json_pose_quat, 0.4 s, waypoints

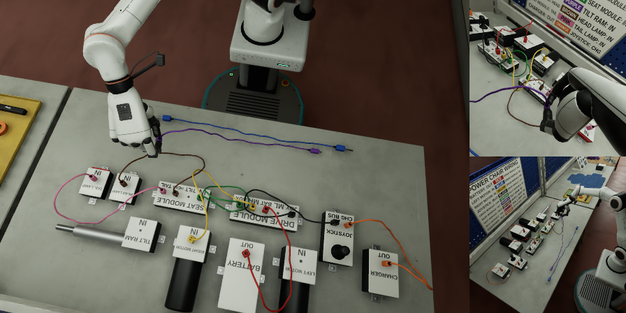R 651 -231 1008, -8 17 -98, 97 25 -3, 1, tips 22 50 154, 26 80 157, 9 64 88, -14 61 79, -31 59 72. Base. Camera 968 47 1790, -37 -6 -93, -18 98 1
{"arm": {"position": [0.651, -0.231, 1.008], "rotation": [0.085, -0.610, -0.787, -0.044], "gripper": 0.001, "thumb": [0.022, 0.050, 0.154], "index": [0.026, 0.080, 0.157], "middle": [0.009, 0.064, 0.088], "ring": [-0.014, 0.061, 0.079], "little": [-0.031, 0.059, 0.072]}, "base": [0.000, 0.000, 0.000]}

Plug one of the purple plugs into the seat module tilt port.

{"arm": {"position": [0.738, -0.150, 1.016], "rotation": [0.187, -0.558, -0.797, -0.135], "gripper": 0.000, "thumb": [0.024, 0.066, 0.146], "index": [0.030, 0.062, 0.145], "ring": [-0.014, 0.062, 0.079], "little": [-0.030, 0.059, 0.072]}}
